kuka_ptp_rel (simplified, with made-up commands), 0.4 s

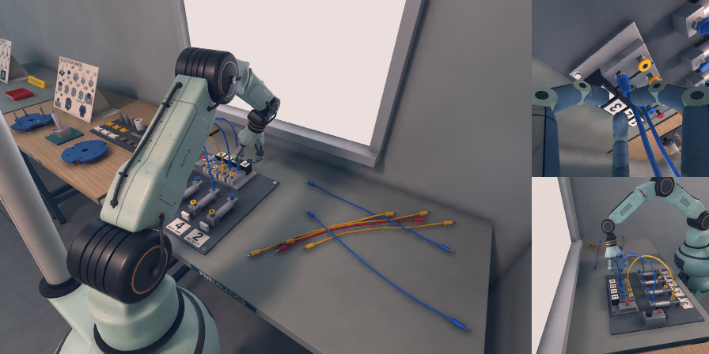R joints -12 44 76 23 59 -116, 553 210 105, -12 34 -93, -41 84 36, 26, tips 0 -22 132, 18 10 132, -18 11 132. Torso joints 303. Base. Camera -120 -369 693, 65 46 -60, 57 -82 -1

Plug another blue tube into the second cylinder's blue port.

PTP_REL {A1 2.81, A2 -1.64, A3 1.76, A4 1.46, A5 -0.32, A6 10.02}
GRIP(31.0)
SET_thumb({thumb_x 0.0, thumb_y 1.1, thumb_z 0.2})
SET_index({index_x -1.6, index_y -0.1, index_z 0.1})
SET_middle({middle_x 2.3, middle_y -1.4, middle_z 0.6})
